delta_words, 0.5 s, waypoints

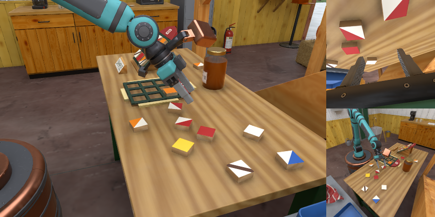R 78 316 656, 61 79 -8, 14 0 99, 67. Camera 404, 0 49 87, 100 0 0

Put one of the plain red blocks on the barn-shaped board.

R right 13 down 21 near 87 tipnear 1 cw 14
